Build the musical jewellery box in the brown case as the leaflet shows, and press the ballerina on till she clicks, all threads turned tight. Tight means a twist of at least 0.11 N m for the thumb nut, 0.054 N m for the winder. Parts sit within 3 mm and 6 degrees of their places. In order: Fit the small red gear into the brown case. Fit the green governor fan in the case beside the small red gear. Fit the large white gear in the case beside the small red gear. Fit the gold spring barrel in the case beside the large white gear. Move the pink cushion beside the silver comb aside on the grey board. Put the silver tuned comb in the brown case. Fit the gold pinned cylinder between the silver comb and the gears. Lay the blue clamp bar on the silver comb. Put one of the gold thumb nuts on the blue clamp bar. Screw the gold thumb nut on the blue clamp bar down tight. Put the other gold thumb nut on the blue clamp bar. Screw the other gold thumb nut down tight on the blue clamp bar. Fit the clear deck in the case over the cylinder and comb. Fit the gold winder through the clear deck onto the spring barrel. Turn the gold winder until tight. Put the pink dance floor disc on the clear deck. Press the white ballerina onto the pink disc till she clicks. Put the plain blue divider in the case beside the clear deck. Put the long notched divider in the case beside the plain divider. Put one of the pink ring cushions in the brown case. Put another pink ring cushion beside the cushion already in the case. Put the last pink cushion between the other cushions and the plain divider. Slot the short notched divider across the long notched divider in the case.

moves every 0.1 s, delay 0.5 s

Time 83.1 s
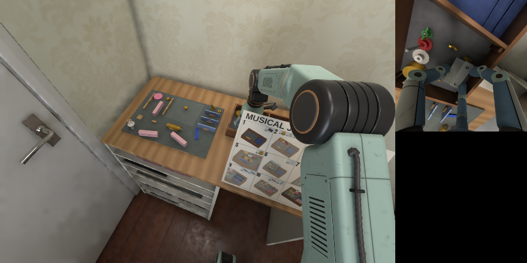C555 R557659368500600494464494407038t500468646i520514645m480514645e555552297

hold
hold
Rt500507498i498496499m502496499
Rt500502499i503499500m497499500
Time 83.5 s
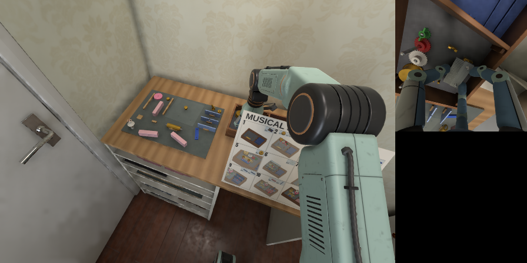C555 R557661368498600491464491407038t500468646i520514645m480514645e556555298

Rt500497500i509502502m491502502
Rt500496500i511503502m489503502
Rt500496500i510504501m489504501
Rt500498500m492504501
Ri504503500m494503500
Rm496503500
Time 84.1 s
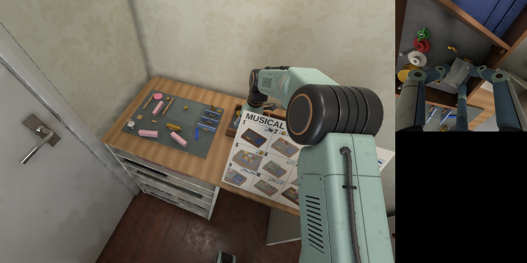C555 R557661368499599490464490407039t500468646i521515645m480515645e556555299

Rm497503500
hold
Ri502503500m499503500
Rm500503501
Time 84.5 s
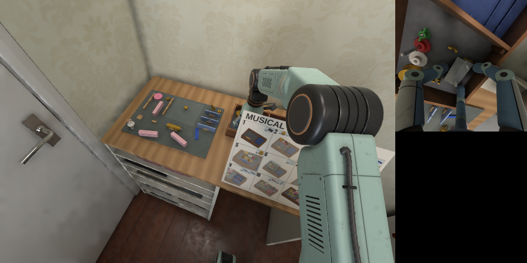C555 R557661368499600490464490407056t500463646i531517646m468517646e556555299

Ri502503501
R499496499i501503501m501503501
R499490499
R499483499m501503500
R497478500i499499499m501500499
R487479502501500500500t500502500i496497499m504497499
R471486505t500507498i491494497m509493497
R455491508501500500500t500501500i498498500m501498500
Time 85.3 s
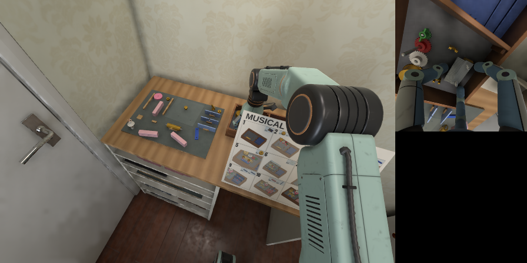C555 R557660368498599490464490407059t500463646i533518647m467518647e556555299

R445496510502500500500t500506499i493496498m506496498
R440499509502500500500t500500501i500500501m500500501
R438500507502500500500t500505499i494496498m507496498
R438500506502500500500t500500501i500500501m500500501
